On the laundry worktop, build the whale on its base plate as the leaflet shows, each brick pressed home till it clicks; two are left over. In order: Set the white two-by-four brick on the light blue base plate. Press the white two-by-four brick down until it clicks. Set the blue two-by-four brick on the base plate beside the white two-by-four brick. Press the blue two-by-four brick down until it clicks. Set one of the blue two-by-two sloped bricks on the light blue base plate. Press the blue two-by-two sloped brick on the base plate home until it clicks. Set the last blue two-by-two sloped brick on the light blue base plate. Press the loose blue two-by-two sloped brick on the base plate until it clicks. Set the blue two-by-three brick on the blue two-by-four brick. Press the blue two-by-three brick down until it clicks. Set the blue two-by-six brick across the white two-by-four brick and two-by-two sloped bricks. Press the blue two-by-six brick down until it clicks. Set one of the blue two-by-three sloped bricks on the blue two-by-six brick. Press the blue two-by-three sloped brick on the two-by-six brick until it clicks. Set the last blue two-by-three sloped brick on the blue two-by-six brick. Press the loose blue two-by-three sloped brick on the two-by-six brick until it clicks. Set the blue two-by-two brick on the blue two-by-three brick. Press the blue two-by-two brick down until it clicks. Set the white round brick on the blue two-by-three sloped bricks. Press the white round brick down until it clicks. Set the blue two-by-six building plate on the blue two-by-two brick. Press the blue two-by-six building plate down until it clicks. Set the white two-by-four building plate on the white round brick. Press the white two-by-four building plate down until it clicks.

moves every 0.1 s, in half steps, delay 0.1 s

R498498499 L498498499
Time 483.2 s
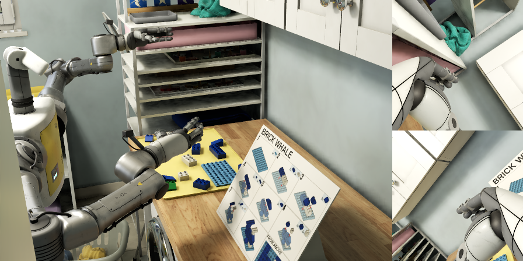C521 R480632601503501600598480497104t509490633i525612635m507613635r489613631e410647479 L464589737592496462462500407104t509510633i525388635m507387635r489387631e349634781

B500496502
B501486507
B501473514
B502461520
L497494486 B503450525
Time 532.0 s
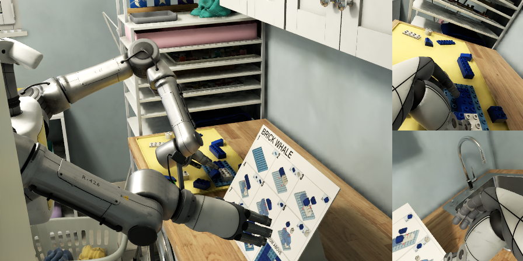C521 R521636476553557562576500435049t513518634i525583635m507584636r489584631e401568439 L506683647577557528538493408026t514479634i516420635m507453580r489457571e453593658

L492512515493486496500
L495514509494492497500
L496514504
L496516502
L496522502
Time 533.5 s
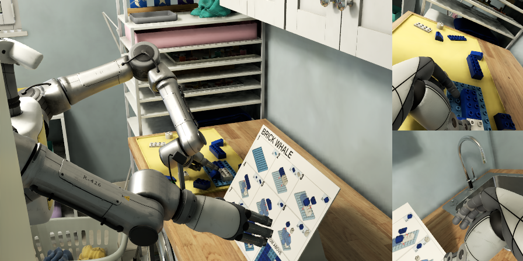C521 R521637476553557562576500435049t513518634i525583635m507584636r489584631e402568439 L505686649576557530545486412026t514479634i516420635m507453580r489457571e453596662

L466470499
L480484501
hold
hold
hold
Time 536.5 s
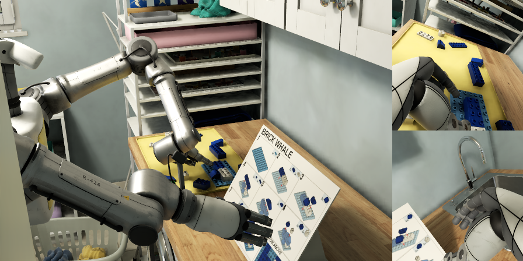C521 R521636476553557562576500435049t513518634i525583635m507584636r489584631e401568439 L500681649576556532545488412027t514479634i516420635m507453580r489457571e451592662

L505492494501502501500
L515490487503508503500
L523494478507516504500
L526504475512520505500
L520522481512522505500
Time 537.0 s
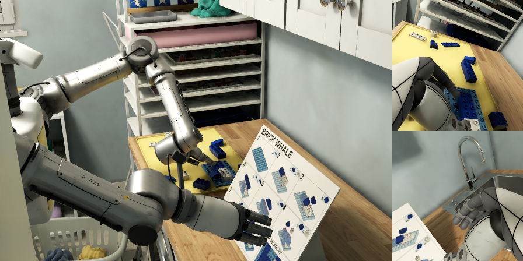C521 R521636476553557562576500435049t513518634i525583635m507584636r489584631e401568439 L504680645577557528539493408027t514479634i516420635m507453580r489457571e452591659

L514536488510522504500
L504540496506514503500
L499534499503506500500
L497520500
hold
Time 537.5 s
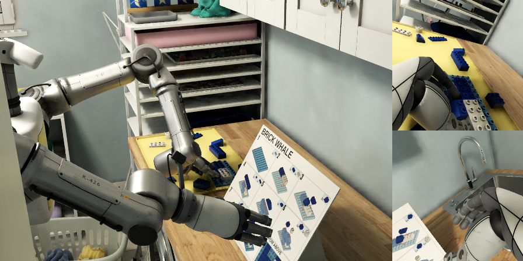C521 R521636476553557562576500435049t513518634i525583635m507584636r489584631e401568439 L508689643579557522527500404027t514479634i516420635m507453580r489457571e456597654

hold
hold
L497498503t500497500i500503500
Lt501494500i500507500
Lt501491500i500510500
Lt501490500i500510500
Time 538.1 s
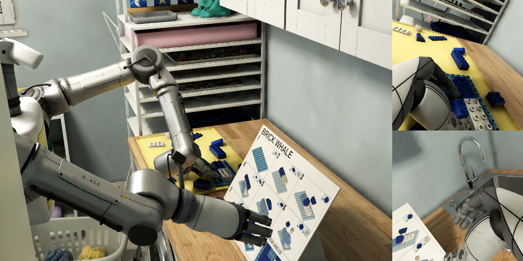C521 R521636476553557562576500435049t513518634i525583635m507584636r489584631e401568439 L507689643579557522527500404021t514476634i516423635m507453580r489457571e456597654

Lt501486497i502515496m500500499r500500499
Lt504466487i506535485m500500497r500500497
Lt508448470i511551467m500500496
Lt509444465i512553463r500500497
Lt509444464i512555461m500500497r500500497
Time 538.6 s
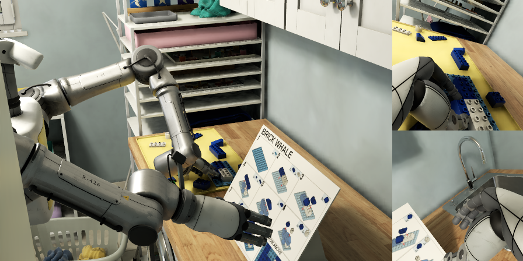C521 R521636476553557562576500435049t513518634i525583635m507584636r489584631e401568439 L508689643579557522527500404012t516468633i517427635m507453577r489457568e456597654

Lt508449468i513559460m500500497r500500497
L496502502499500501500t506456472i514565459m500500497r500500497
L497510503497500503500t505461475m500500497r500499497
L499516501t504462475m500500497r500499497
L499520501t504462475m500500497r500499497
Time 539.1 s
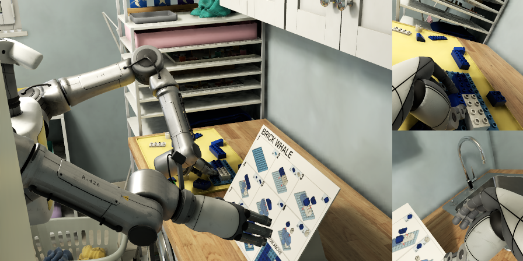C521 R521636475554557562576500435049t513518634i525583635m507584636r489584631e401568439 L507690642578558522527500404005t518456629i516415633m507453572r489456563e456598654

L499524504t504463476m500500497
L499522504t506460472i513568463m500499497r500499498
L497518506t506460472
L497510506t506461473m500499499r500498499
L496504507t505461473m500499499
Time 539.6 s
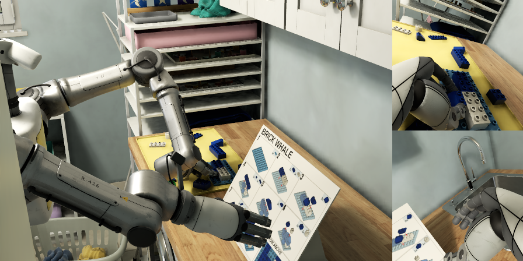C521 R521637475554557562576500435049t513518634i525583635m507584636r489584631e402568439 L508690642578558522527501404005t518454629i516414633m507452568r489455561e456599654

L496498507t506461473i513569464
L497494506t506461473
Lt505461473
Lt505463473
Lt505463473i514571463
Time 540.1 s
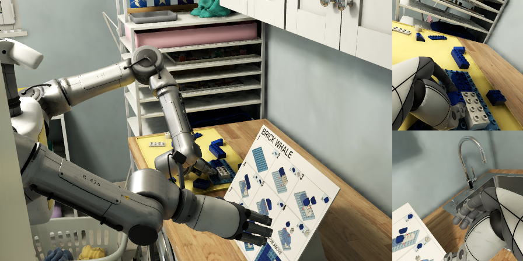C521 R521636476553557562576500435049t513518634i525583635m507584636r489584631e401568439 L507690643578559522527500404005t519453629i515412633m507451568r489453560e456598655

Lt505463474
Lt505464474
Lt504468479i512564473
Lt501485493i504532495
Lt500500499i500499500
Lt500499499
Lt501497498i500496499
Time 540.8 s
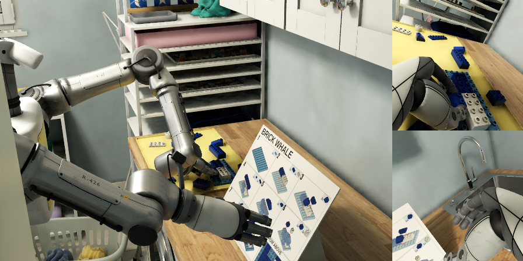C521 R521636476553557562576500435049t513518634i525583635m507584636r489584631e401568439 L507690643578559522527500404008t518457630i515415634m507451568r489453560e456598655

Lt500499499i500499499
Li500499500
hold
L499496501
L499494501
L496494502t496523505i501505502m500502513r500503511
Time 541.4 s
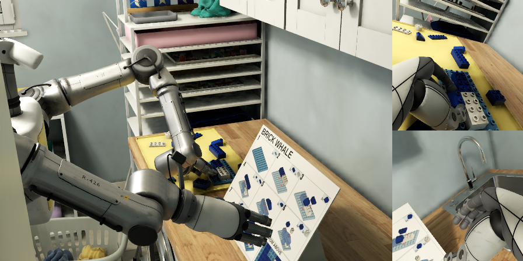C521 R521636476553557562576500435049t513518634i525583635m507584636r489584631e401568439 L508689643578559521527500404009t518456629i515409633m507451568r489453560e456597655

L496488502i501508503
L496482502i501507502
L492474500i501505501m500499503
L486470498
L489478498t501488498i502512498m500500498r500500499
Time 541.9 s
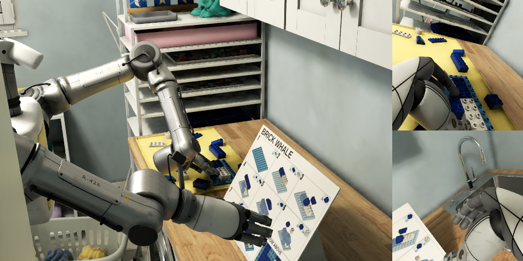C521 R521636476553557562576500435049t513518634i525583635m507584636r489584631e401568439 L506684642578559521527500404027t514478634i516417636m507453580r489456571e454593656

Lt500501500i500501500m500499500r500501500
L499498501t500498500i500503500m500500501
Lt499507501i499496501m500500501r500500501
L497498503
L495494509497496500500
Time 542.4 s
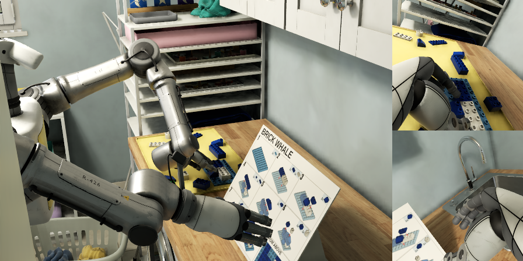C521 R521636476553557562576500435049t513518634i525583635m507584636r489584631e401568439 L506683642578559521527500404024t514477634i517420635m507453580r489457571e454592656

L492488517496492499500
L493490526491486498500
L490496532490482496500
L492504533490480496500
L493510529491482495500
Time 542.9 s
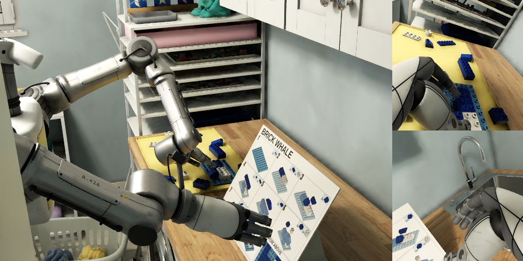C521 R521636476553557562576500435049t513518634i525583635m507584636r489584631e401568439 L504682648576559526537493407027t514479634i517420636m507453580r489456572e452592661

L494516519493486496500
L496520510494490497500
L496520504
L496518502
L496522502t500499500e508512491
